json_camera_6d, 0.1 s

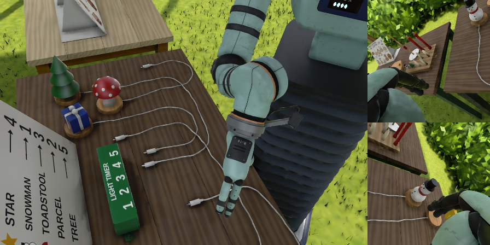R 91 123 583, -3 67 74, -40 67 -63, 81, tips 13 -10 103, 20 89 104, 5 90 105. L 466 110 556, -3 67 74, 40 -67 63, 81, tips 13 10 103, 18 -89 104, 3 -90 105. Base. Camera 777, 3 -67 -74
{"right": {"position": [0.091, 0.123, 0.583], "rotation": [0.916, 0.315, -0.249, -0.400, 0.669, -0.627], "gripper": 0.081, "thumb": [0.013, -0.010, 0.103], "index": [0.020, 0.089, 0.104], "middle": [0.005, 0.090, 0.105]}, "left": {"position": [0.466, 0.110, 0.556], "rotation": [-0.916, -0.316, 0.249, 0.400, -0.669, 0.626], "gripper": 0.081, "thumb": [0.013, 0.010, 0.103], "index": [0.018, -0.089, 0.104], "middle": [0.003, -0.090, 0.105]}, "base": [0.000, 0.000, 0.000]}

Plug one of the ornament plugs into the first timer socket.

{"right": {"position": [0.088, 0.125, 0.592], "rotation": [0.928, 0.295, -0.229, -0.372, 0.679, -0.633], "gripper": 0.081, "thumb": [0.013, -0.007, 0.104], "index": [0.020, 0.083, 0.105], "middle": [0.005, 0.086, 0.105]}, "left": {"position": [0.466, 0.110, 0.555], "rotation": [-0.916, -0.315, 0.249, 0.400, -0.668, 0.627], "gripper": 0.081, "thumb": [0.013, 0.010, 0.103], "index": [0.018, -0.089, 0.104], "middle": [0.003, -0.090, 0.105]}, "base": [0.000, 0.000, 0.000]}
